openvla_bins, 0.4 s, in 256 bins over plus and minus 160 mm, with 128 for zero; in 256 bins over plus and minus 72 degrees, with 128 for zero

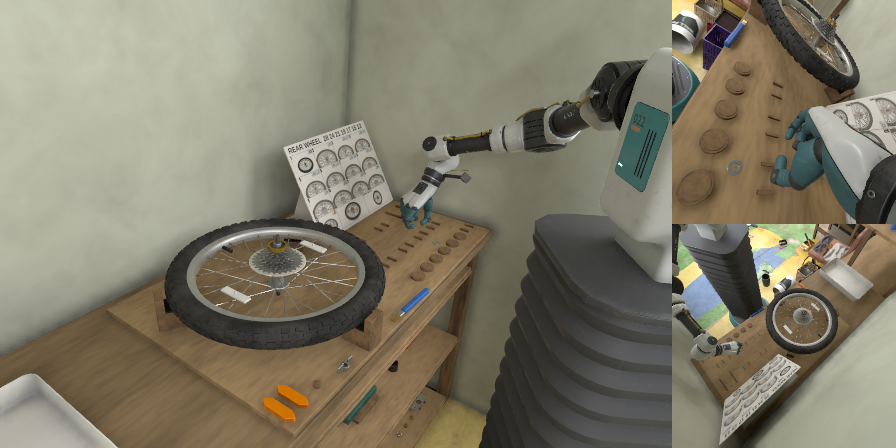R 240 12 1418, -2 89 45, -80 26 -54, 15, tips 17 25 106, 17 67 106, 6 43 73, -10 40 65, -21 39 59. Base. Camera 1477, 4 -89 -45

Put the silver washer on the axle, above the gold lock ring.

169 145 132 128 110 122 52 128 128 128 128 128 128 128 128 128 128 128 128 128 128 128 128 128 128
